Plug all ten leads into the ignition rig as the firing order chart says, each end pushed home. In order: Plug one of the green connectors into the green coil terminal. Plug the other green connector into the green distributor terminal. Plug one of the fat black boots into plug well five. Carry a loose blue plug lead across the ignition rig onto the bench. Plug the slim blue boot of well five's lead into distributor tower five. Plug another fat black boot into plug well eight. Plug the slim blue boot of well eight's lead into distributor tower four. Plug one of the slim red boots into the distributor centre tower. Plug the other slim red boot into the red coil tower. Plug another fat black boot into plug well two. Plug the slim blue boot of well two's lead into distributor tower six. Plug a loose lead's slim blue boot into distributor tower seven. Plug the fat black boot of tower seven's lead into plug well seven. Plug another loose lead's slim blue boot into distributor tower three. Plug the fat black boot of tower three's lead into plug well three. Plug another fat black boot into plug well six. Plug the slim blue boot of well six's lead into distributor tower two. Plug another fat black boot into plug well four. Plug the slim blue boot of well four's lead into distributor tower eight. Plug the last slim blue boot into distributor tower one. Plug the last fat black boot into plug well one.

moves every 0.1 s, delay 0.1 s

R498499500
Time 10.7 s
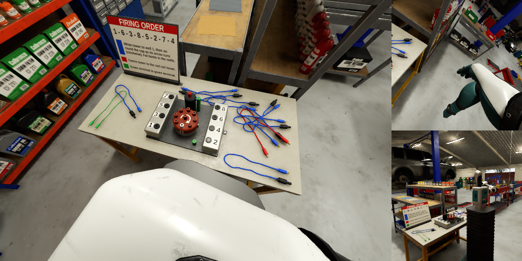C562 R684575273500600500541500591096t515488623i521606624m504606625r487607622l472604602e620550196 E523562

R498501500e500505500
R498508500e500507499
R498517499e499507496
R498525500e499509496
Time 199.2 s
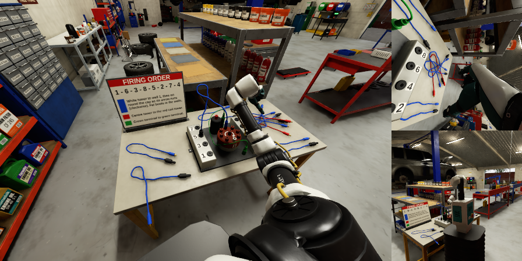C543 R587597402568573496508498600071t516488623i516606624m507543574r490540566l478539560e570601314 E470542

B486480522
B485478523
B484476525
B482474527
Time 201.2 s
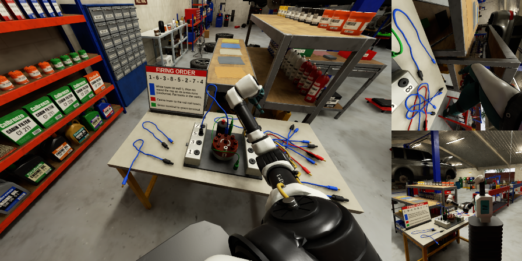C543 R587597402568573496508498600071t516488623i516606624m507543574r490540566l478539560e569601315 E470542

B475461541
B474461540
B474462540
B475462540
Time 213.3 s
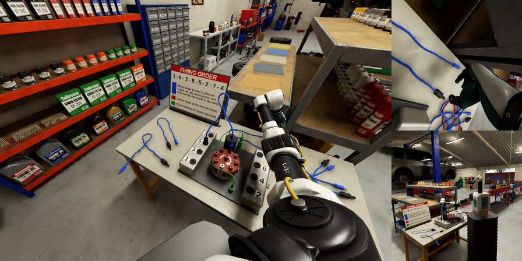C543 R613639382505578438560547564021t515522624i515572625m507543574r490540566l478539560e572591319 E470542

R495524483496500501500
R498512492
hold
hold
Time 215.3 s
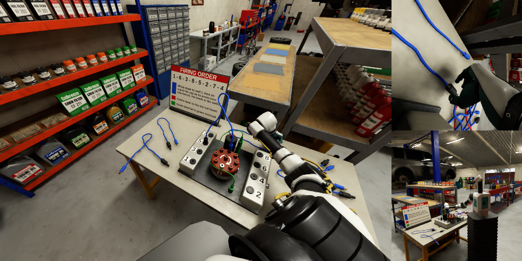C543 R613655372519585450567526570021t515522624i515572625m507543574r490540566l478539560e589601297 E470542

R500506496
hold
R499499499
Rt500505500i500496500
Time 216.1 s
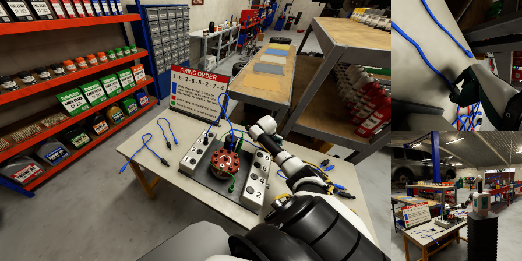C543 R613657371519585451567526570013t515527624i515568625m507543574r490540566l478539560e589601297 E470542

Rt500504500i500496500
Rt500504500i500496500
Rt500499500i500496500
Rt500508498i501492498
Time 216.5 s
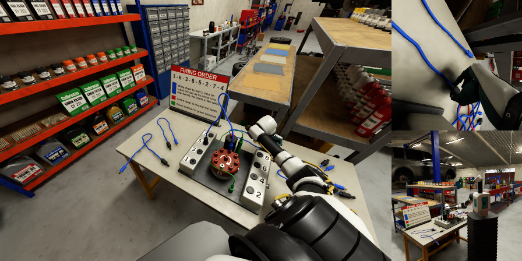C543 R613657371518585450567526570009t515530625i515565626m507543574r490540566l478539560e589601297 E470542

Rt502525491i504477491m500500497r500500497l501500498
Rt505540480i507465481
Rt506543477i508462478m500500497r500500497l501500497
Rt506543477i508461478m500500497r500500497
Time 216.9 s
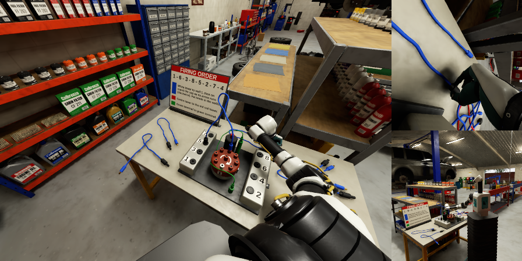C543 R613657371518585450567526570005t515532624i516562625m507543571r490540563l479539557e589601297 E470542

Rt506542477m500500497r500500497l501500498
Ri508461477m500500497r500500497l500500498
R499499499m500500497r500500497l500500498
hold
Rm500500497r500501497l500501498
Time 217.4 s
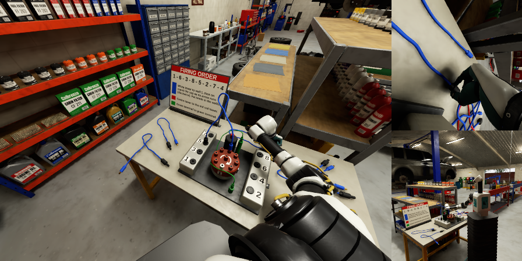C543 R613657371519585450567526570005t515533624i516563625m507544566r491540559l479540554e589601297 E470542

hold
hold
Rm500501498r499501499l500501498
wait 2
R504488500501501500500t507541477m500501499r500501499l500501499
R509475502502502500500
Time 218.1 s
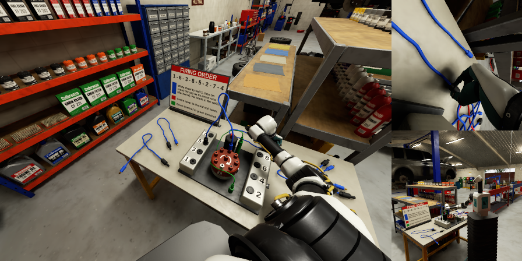C543 R614656371518585451567526570005t515533624i516563625m507545563r490542557l478541551e590600297 E470542

R515460506504503500500
R518453511505505500500
R520450517508509500500
R520453522510512501500
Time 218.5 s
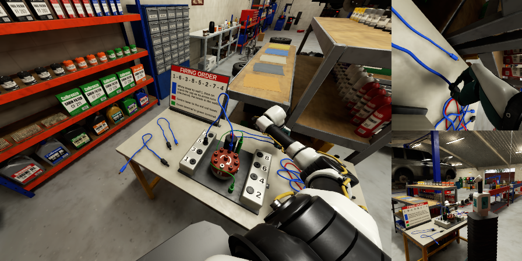C543 R621639376515588456572521566006t515533624i516563625m507545563r490542556l478542551e597589299 E470542

R519457522511514501500
R516460521511515501500
R511458517510516500500
R507453513510517500500
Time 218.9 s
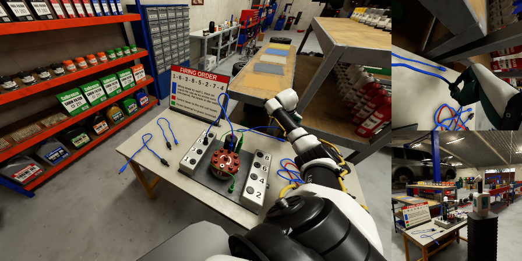C543 R628623386505594468584513552006t515533624i516563625m507545563r490542556l478542551e591585308 E470542

R505447508511516499500
R504444504511516499500
R504443501511515499500
R504444501512515499500
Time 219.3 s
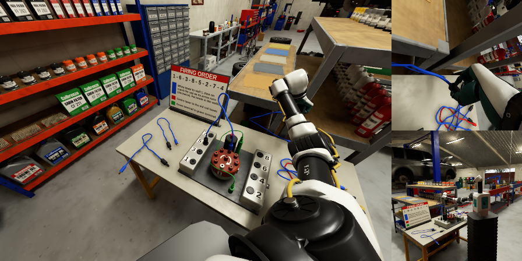C543 R630602389500598482594506533006t515533624i516563625m507545563r490542556l478542551e588579315 E470542

R504444501512515498500
R504446501512515499500
R503449501513515499500
R502451501513514499500
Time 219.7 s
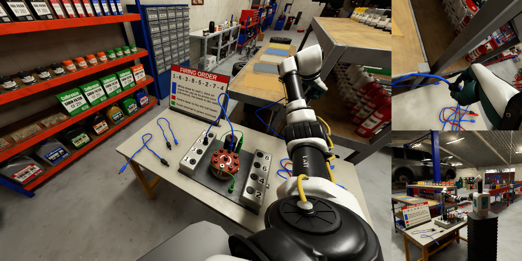C543 R632580391500600499599500513006t515533624i516563625m507545563r490542556l478542551e582571321 E470542

R502452500513514499500
R501454500513514500500
R501455499514514499500
R501454498514514499500
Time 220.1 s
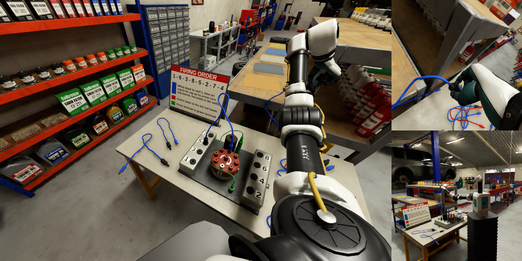C543 R633562393502598518600499493006t515533624i516563625m507545563r490542556l478542551e576561327 E470542

R502452496513513499500
R502450495512512499500
R500457496508507499500
R499468497504503499500
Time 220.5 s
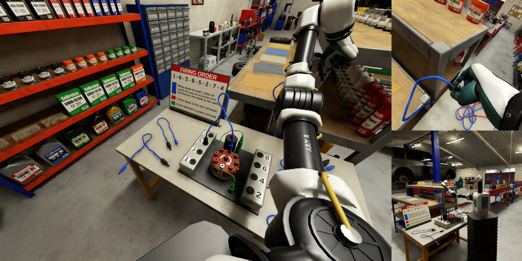C543 R634543393507595532597500478006t515533624i516563625m507545563r490542556l478542551e569548331 E470542

R499483497
R499493498
hold
hold
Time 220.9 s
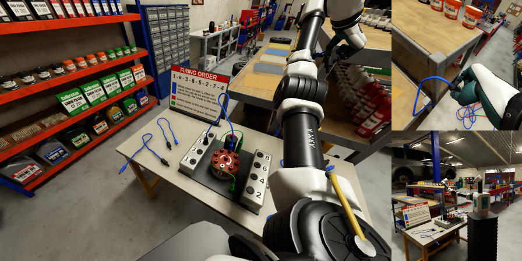C543 R634539393508594533597500477006t515533624i516563625m507545563r490542556l478542551e568543331 E470542

hold
hold
R499499497
hold
R500500497
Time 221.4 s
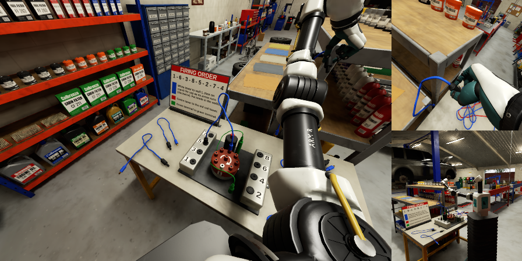C543 R634539393508594533597500477006t515533624i516563625m507545563r490542556l478542551e568544331 E470542

hold
hold
hold
R489491499502499500500
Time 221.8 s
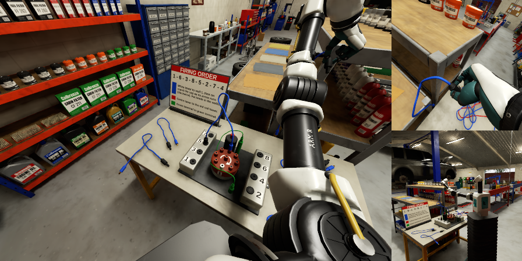C543 R634539392508594533597500477006t515533624i516563625m507545563r490542556l478542551e568544331 E470542

R478485502505496500500
R467480505508492500500
R463478507511489499500
R464477507513487500500
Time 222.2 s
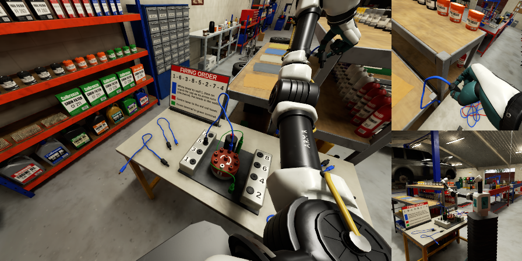C543 R623533396505590543599501486006t515533624i516563625m507545563r490542556l478542551e565548333 E470542

R467478506514486500500
R466477506514486500500
R462477505513487500500
R455478503511488500500
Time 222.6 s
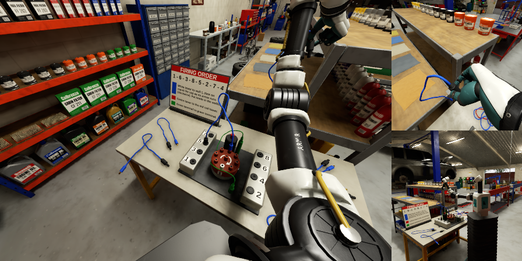C543 R608524400496581559600501506006t515533624i515563625m507545563r490542556l478542551e564553333 E470542

R452479501510488499500
R457483500512488499500
R469487498513487501500
R490492496514487502500
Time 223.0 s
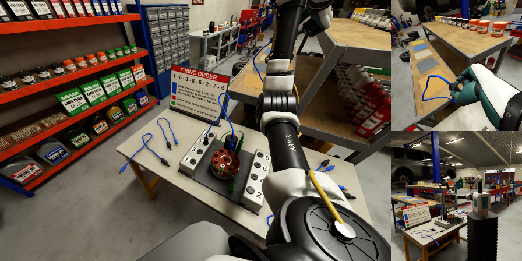C543 R591517401486571569597497522006t515533624i515563625m507545563r490542556l478542551e562558334 E470542

R506493493513487503500
R507492488510485504500
R498489483506484505500
R487488482502487504500
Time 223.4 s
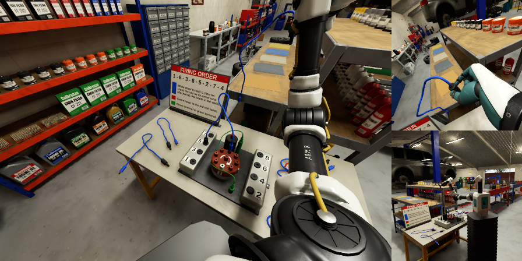C543 R590515398469559574591497541006t515533624i515563625m507545563r490542556l478542551e585562321 E470542

R483489485500491503500
R486492492
R494495498499498500500
hold
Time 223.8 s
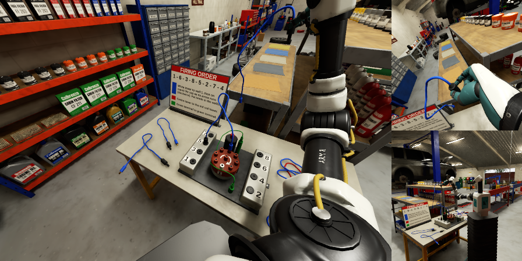C543 R586513394462559571588499548006t515533624i515563625m507545563r490542556l478542551e588561320 E470542

hold
Rt508540478r500501500
hold
hold
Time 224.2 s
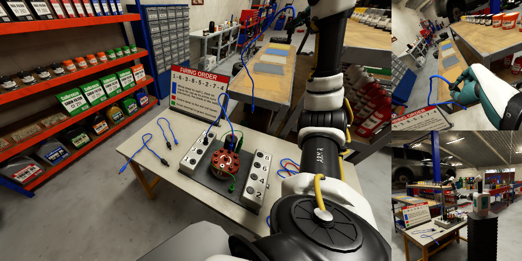C543 R586513394461559571588500548006t518533624i515563625m507545563r490543556l478542551e587561320 E470542

R498496500
R498496501t502540478
hold
Rt498539479i509460477
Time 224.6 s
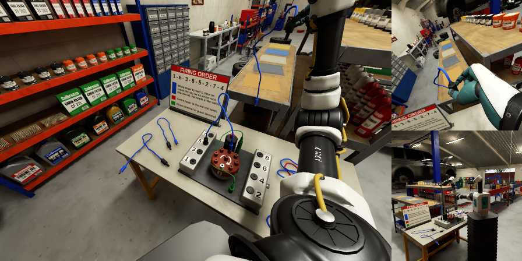C543 R586512395461559571588500548005t523534624i515563625m507545563r490543556l478542551e585561321 E470542

hold
hold
hold
Rt498539478i509460476
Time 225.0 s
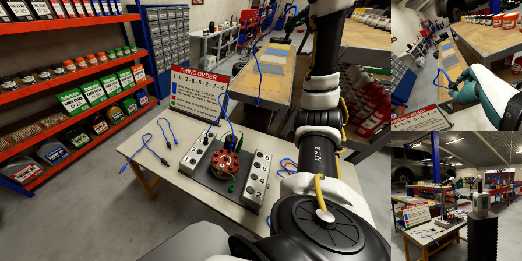C543 R586512395461559571588500548005t522534624i515563625m507545563r490543556l478542551e585561322 E470542

hold
Rt497539479
hold
hold
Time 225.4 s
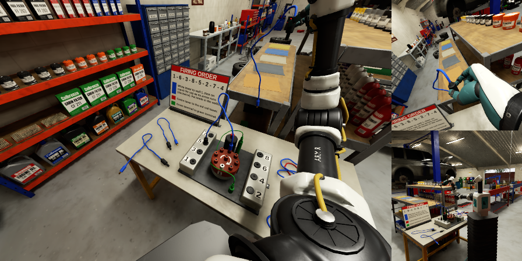C543 R586512395461559571588500548005t520534624i515563625m507545563r490543556l478542551e585561321 E470542

hold
hold
Rt501538479i509458475
hold
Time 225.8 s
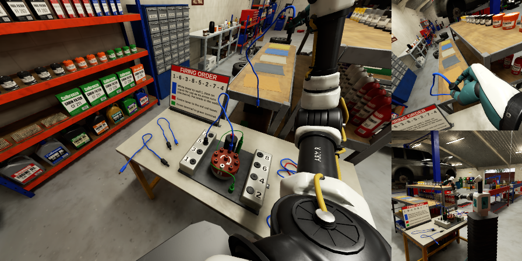C543 R586512395461559571588500548005t516534623i515564625m507545563r490543556l478542551e585561321 E470542

hold
hold
hold
hold
